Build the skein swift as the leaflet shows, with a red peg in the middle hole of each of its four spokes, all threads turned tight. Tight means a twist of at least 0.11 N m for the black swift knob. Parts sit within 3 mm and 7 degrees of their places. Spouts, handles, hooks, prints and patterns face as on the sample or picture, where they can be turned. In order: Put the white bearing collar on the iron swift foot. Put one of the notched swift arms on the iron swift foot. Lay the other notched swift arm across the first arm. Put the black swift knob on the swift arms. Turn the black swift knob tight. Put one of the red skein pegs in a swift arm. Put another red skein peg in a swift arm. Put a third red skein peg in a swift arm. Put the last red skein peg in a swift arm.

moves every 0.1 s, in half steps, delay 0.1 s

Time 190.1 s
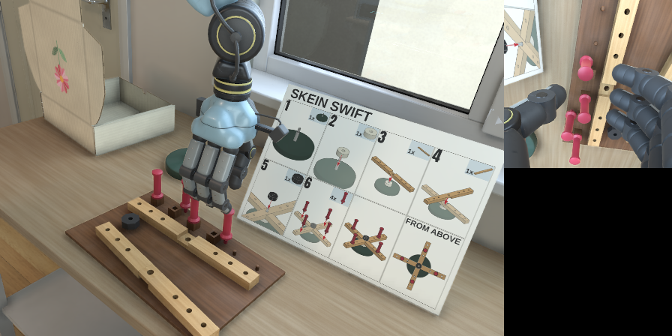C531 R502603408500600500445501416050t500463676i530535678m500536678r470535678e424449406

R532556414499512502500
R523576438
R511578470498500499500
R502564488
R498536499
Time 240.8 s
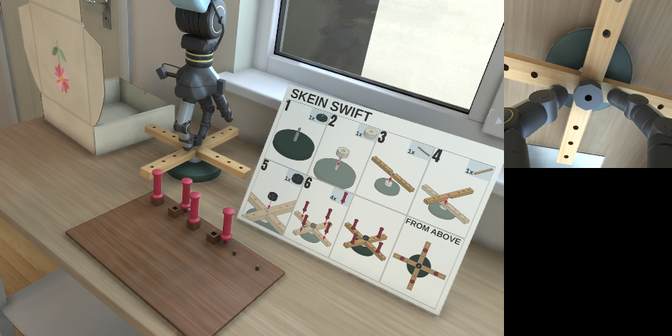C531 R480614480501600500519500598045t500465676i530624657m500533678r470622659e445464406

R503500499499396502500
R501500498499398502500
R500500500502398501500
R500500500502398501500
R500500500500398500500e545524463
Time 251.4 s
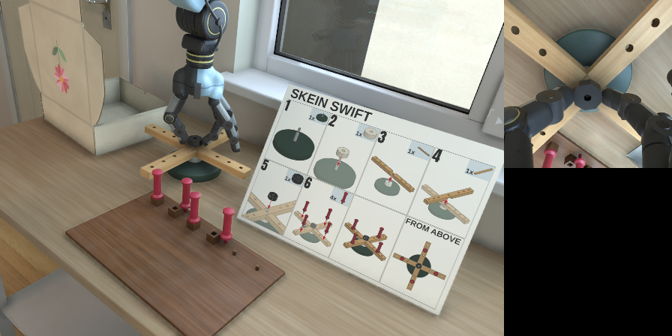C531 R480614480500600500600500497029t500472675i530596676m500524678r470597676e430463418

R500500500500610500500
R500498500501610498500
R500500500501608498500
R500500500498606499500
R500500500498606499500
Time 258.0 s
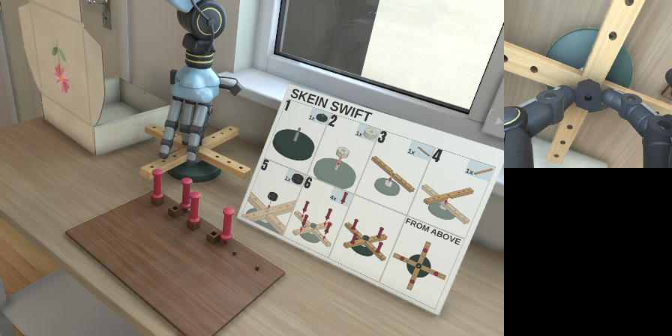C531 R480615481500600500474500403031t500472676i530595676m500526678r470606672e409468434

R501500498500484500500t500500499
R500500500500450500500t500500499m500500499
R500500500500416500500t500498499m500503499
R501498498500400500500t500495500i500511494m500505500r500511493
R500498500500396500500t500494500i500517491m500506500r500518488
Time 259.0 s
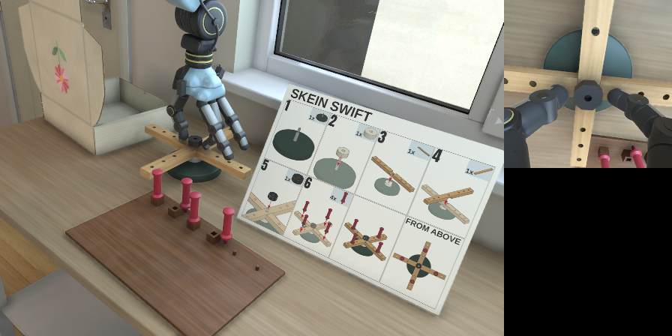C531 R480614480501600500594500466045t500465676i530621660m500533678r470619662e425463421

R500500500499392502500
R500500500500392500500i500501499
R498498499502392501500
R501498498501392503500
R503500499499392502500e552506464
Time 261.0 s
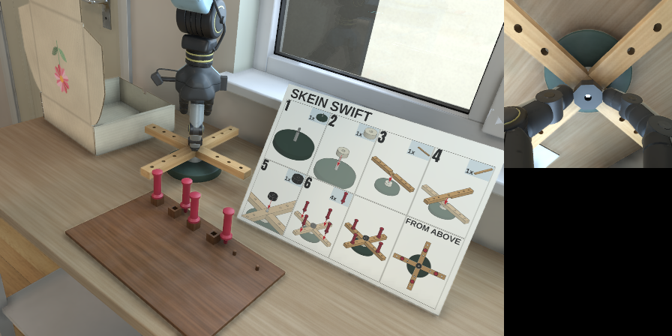C531 R480614480500600500489500599032t500471676i530624658m500526678r470623658e449466404

R500500500500558500500t500528488i500492506m500459479r500492506
R500500500500588500500t500529488i500492506m500458479r500492506
R500498500500604500500i500492506r500492506
R500498500501608498500i500492505r500492505
R500498500499608497500i500492505r500492505
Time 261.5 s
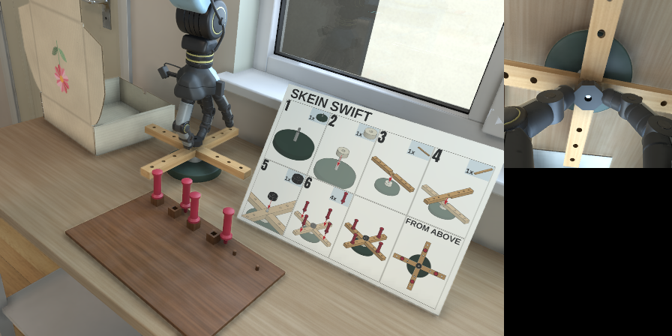C531 R480615480500600500561500579029t500473675i530611668m500525677r470611668e440464410

R500498500498608499500i500492505r500492505
R500498500500608500500t500528488i500492505r500492505
R501498498500608500500i500492505r500492505
R501498498498608499500i500494503r500493504e462500529
R501500498498608499500
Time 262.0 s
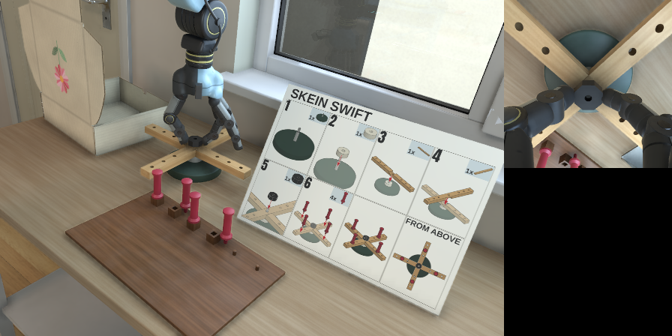C531 R480614481500600500600500504029t500473675i530600674m500525677r470600674e431463417

R501498498500608500500
R499498497501608498500i500497501
R499498497499608497500
R499498497498606499500
R501498498500592500500
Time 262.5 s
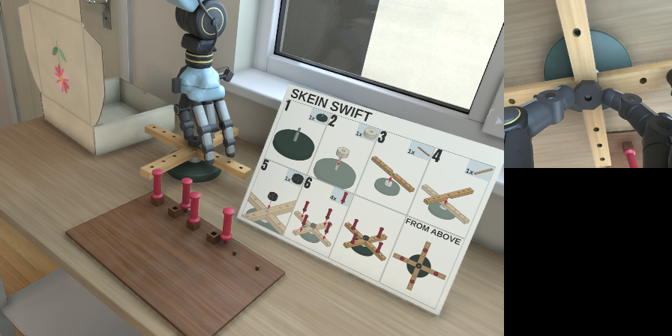C531 R480615481500600500552500414029t500473675i530595676m500525677r470597676e418465427

R501498498500574500500
R499498497500554500500
R499498497498540499500
R499498497500528500500
R499498497500522500500
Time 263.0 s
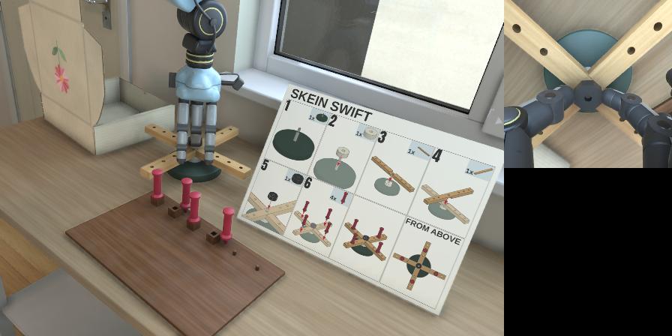C531 R480615481500600500509500400029t500473675i530595676m500525677r470597676e413466431

R499498497500516500500
R499498497498510499500
R500500500500494500500
hold
hold
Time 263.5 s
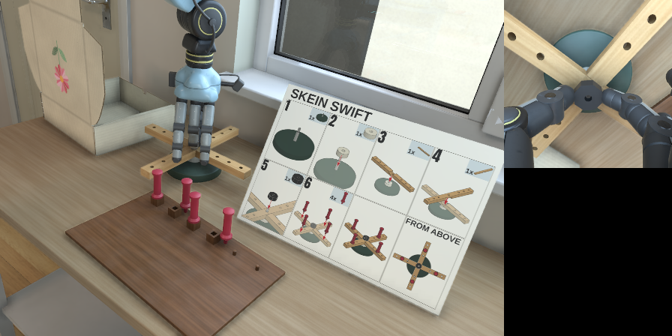C531 R480615481500600500503500400029t500473675i530595676m500525677r470597676e412467432

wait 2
Rt500515495m500477492
R500498500t500501500m500499500
Rt500499500m500501500
hold
Rt500499500
R501496498m500500499
R501480498t500496500m500503500
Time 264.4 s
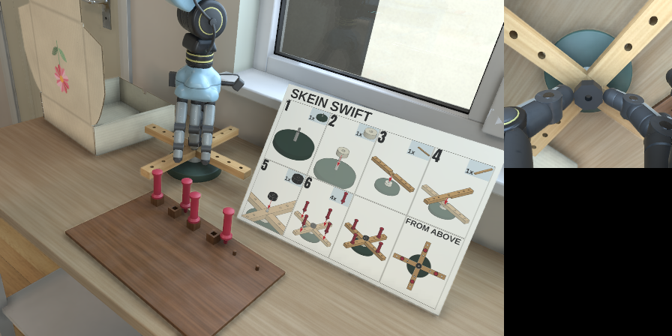C531 R480614481500600500503500400034t500471676i530595676m500528678r470597676e412466431

R501460496t500496499
R505440481500498500500i500502499r500502499
R513432460500494500500t500498500i500515492r500514492
R523440432500488500500i500520489m500501500r500520487
R531458409500482500500i500520488r500520486
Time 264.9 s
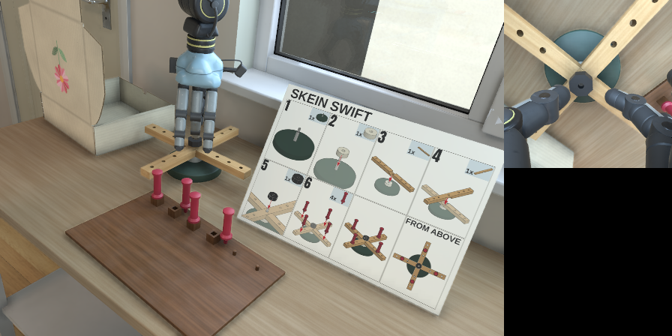C531 R481604477500600500505500400040t500467675i530599674m500530678r470600674e410459426

R536474396499480502500i500515489r500514489
R537482394499480502500i500510492r500509493
R537486394499480502500r500506496
R537490394500480500500i500505496
R538494392498480499500r500501499
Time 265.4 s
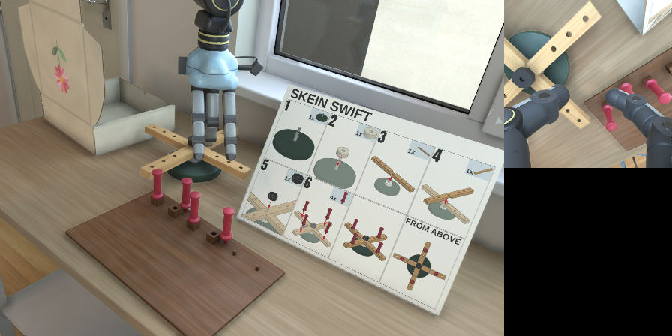C531 R490596451500600501522501402042t500466676i530622660m500531678r470624658e417449411

R536498392497480501500i500502498
R537504394499480502500r500502498
R537512394500480500500r500504496
R536524398500480500500i500503497r500504496
R533532410498482499500
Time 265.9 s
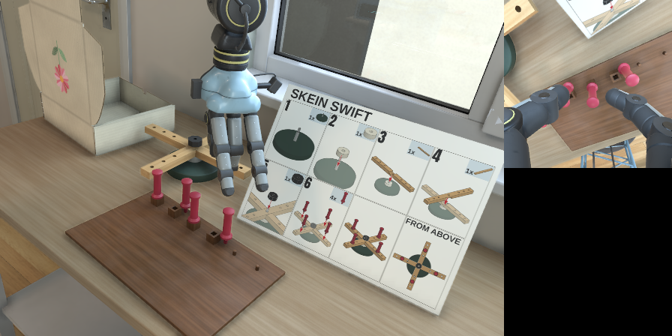C531 R499597424499600501540501408042t500466676i530622659m500531678r470622660e426444397

R523542438498488499500r500504496
R510546467r500503497
R502532490
hold
R500498500500500500500
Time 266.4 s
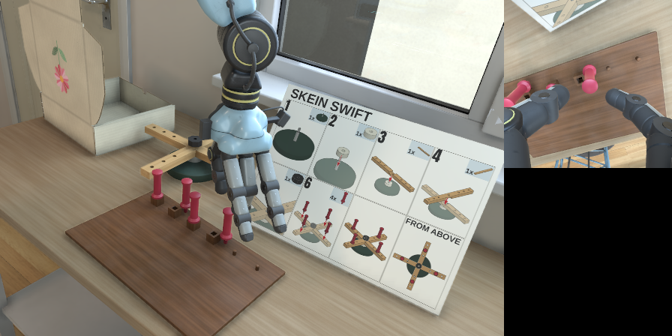C531 R504607410500600500548500412042t500466676i530622659m500531678r470621660e435447393

hold
R500504500t500501500i500502498m500499500
R500520500m500500501
R500538500t500507498i500501499m500489497r500502498
R502556501t500501500i500503497m500499500r500504497
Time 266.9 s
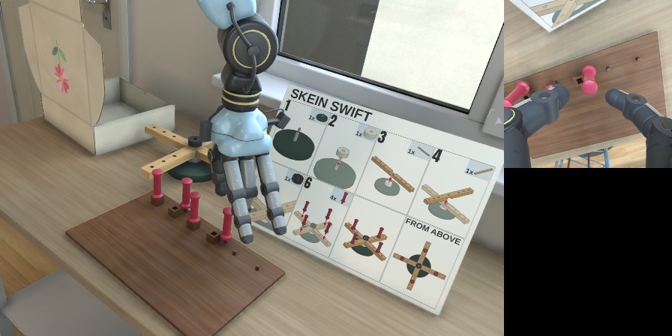C531 R504608410500600500548500412041t500467676i530621660m500531678r470621660e436448393

R500562500m500499500
R501556498t500509498i500502499m500487496r500501499
R500542500t500500501i500504496m500500501r500502498
R500524500t500503500i500503497m500496500r500500499
Rt500497501i500503497m500507502r500501499
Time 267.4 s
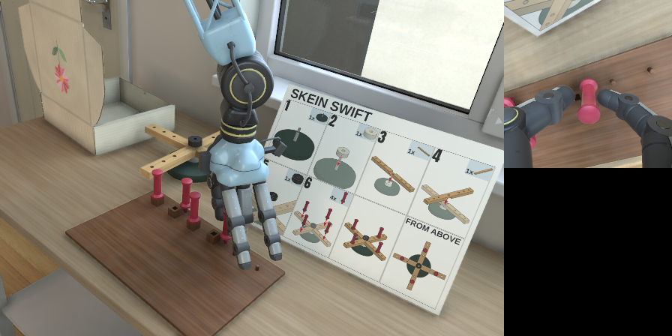C531 R504621410499600500548500412024t500473675i530622660m500520676r470623658e444456396

Rm500505501r500501499
R500498500
Rt500501501m500499501
R501500498t500504500m500495500
R500500496t500504500
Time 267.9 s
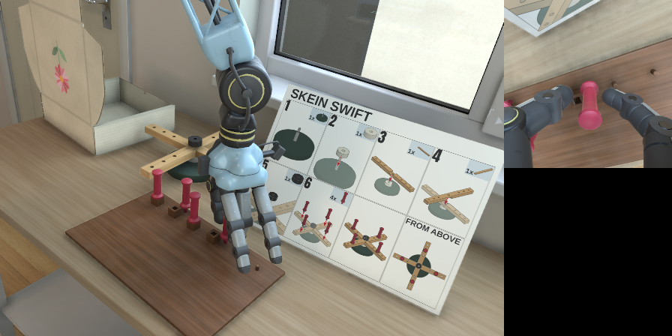C531 R504623410500600500548500412032t500471676i530625657m500526678r470624657e444456397

Rt500505500m500495500
Rt500505500m500495500
Rm500495500
Rt500505500m500495500
Rt500505500m500495500
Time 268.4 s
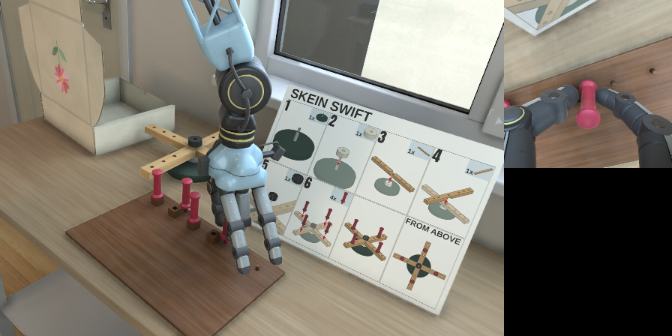C531 R504623410500600500548500412018t500477676i530625657m500518678r470624657e445456396

Rm500495500
Rt500501500m500499500
Rt500510496i500497503m500483493r500497503
R500500500500502500500t500520491i500493506m500468483r500493506
Rt500527486i500493506m500459474r500493506
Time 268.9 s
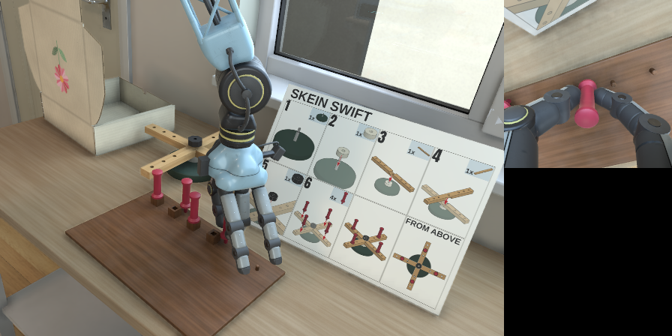C531 R504623410500600500547500412010t500481675i530622659m500514678r470622659e444456396

Ri500492506m500460475r500492506
Rt500527487i500492506m500459476r500492506
R500496500i500492506m500459475r500492506
R500480500i500492505r500492505
R497458501500498500500i500492505r500492505
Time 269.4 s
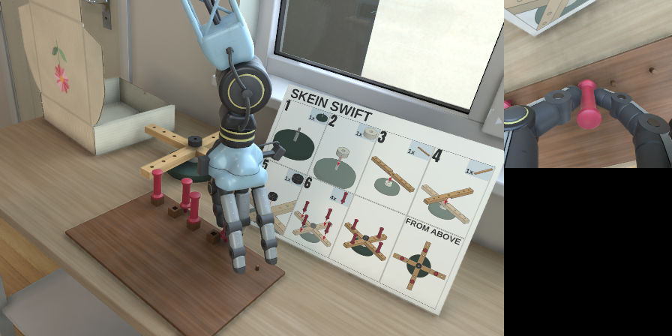C531 R504622410500600500547500412009t500482675i530611667m500514677r470611668e444456396

R489434513500494500500i500492505r500492505
R479418528500488500500i500492505r500492505
R466418547500476500500i500492504r500493504
R455428558500466500500
R446442570500460500500
